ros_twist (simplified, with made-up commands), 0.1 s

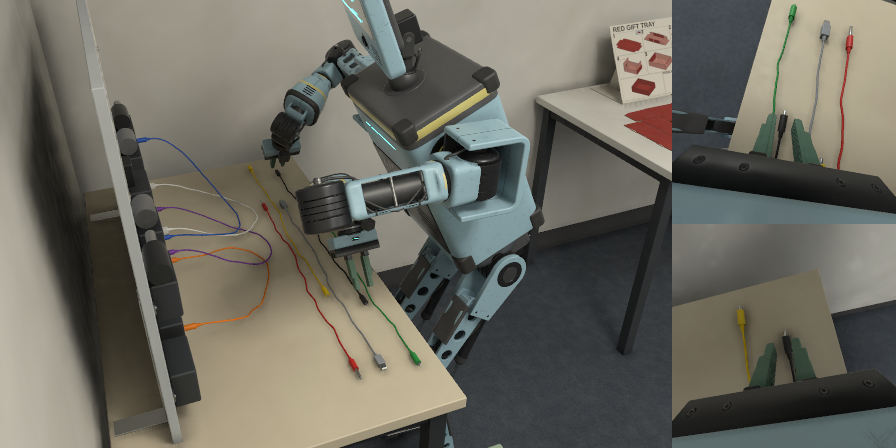R 266 -558 49, 2 -57 -82, -100 -1 -2, 22. L 260 132 50, -1 58 -82, 100 1 0, 23. Base. Camera 743 1298 1007, -29 -80 -53, -93 36 -3

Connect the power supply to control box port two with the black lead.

right_twist: {linear: {x: 0.003, y: -0.019, z: -0.058}, angular: {x: 0.00, y: 0.00, z: 0.00}}
right_gripper: {position: 0.022}
left_twist: {linear: {x: -0.002, y: 0.014, z: -0.055}, angular: {x: 0.00, y: 0.00, z: 0.00}}
left_gripper: {position: 0.023}
cmd_vel: {linear: {x: 0.000, y: 0.000}, angular: {z: 0.00}}
